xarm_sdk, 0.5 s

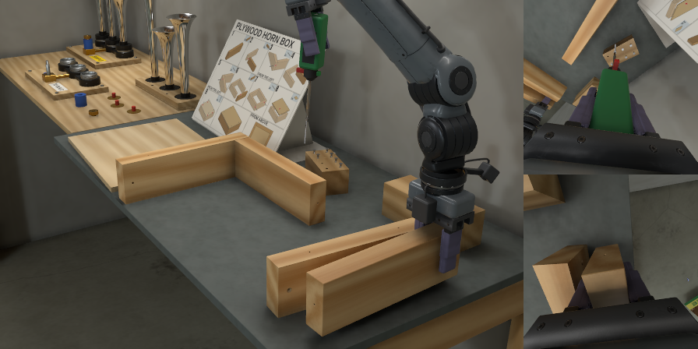R 437 -560 60, 2 0 -100, 29 -96 0, 42. L 398 -124 309, 20 -19 -96, 68 73 0, 46. Base. Camera -108 -1380 612, 27 88 -40, 95 -30 0
right.set_servo_cartesian([437.1, -560.2, 59.6, 179.9, -0.9, 16.7])
right.set_gripper_position(381)
left.set_servo_cartesian([398.3, -123.6, 308.6, -179.8, 16.0, 137.1])
left.set_gripper_position(416)
base.move(0.0, 0.0, 0.0)

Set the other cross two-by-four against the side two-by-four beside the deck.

right.set_servo_cartesian([421.5, -543.2, 165.1, 180.0, 0.2, 20.2])
right.set_gripper_position(292)
left.set_servo_cartesian([307.8, -52.4, 351.7, -178.8, -3.0, 140.0])
left.set_gripper_position(330)
